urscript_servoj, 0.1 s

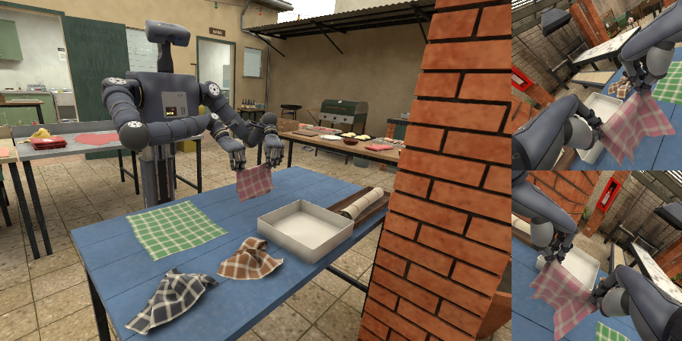R joints 69 15 -86 111 19 -94 94, 515 49 209, 23 10 -97, 97 -4 23, 0, tips 12 47 122, 21 45 124, 4 55 126, -11 45 119, -27 49 109. L joints 28 34 -19 110 52 -71 0, 559 165 207, 13 -20 -97, -82 53 -22, 0, tips 14 -39 124, 21 -50 126, 6 -51 125, -12 -47 122, -27 -49 110. Torso joints 764. Base. Camera 1220 -620 529, -65 69 -32, 72 69 4
servoj([1.2032, 0.2619, -1.5049, 1.9387, 0.3401, -1.6350, 1.6405]) # right
rq_move(255) # right
set_thumb([0.012, 0.047, 0.122]) # right
set_index([0.021, 0.045, 0.124]) # right
set_middle([0.004, 0.055, 0.126]) # right
set_ring([-0.011, 0.045, 0.119]) # right
set_little([-0.027, 0.049, 0.109]) # right
servoj([0.4802, 0.5874, -0.3369, 1.9219, 0.9041, -1.2375, 0.0036]) # left
rq_move(255) # left
set_thumb([0.014, -0.039, 0.124]) # left
set_index([0.021, -0.050, 0.126]) # left
set_middle([0.006, -0.051, 0.125]) # left
set_ring([-0.012, -0.047, 0.122]) # left
set_little([-0.027, -0.049, 0.110]) # left
set_torso([0.764])
set_base([0.000, 0.000, 0.0000])

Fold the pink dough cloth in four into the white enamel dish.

servoj([1.2340, 0.3306, -1.4959, 1.9093, 0.3547, -1.4867, 1.5488]) # right
set_thumb([0.020, 0.080, 0.102]) # right
set_index([0.018, 0.026, 0.113]) # right
set_middle([0.005, 0.042, 0.120]) # right
servoj([0.5201, 0.5336, -0.3616, 1.9031, 0.7871, -1.2369, 0.0909]) # left
set_thumb([0.021, -0.078, 0.102]) # left
set_index([0.018, -0.026, 0.114]) # left
set_middle([0.005, -0.039, 0.119]) # left
set_ring([-0.012, -0.048, 0.122]) # left
set_base([0.000, 0.000, 0.0004])
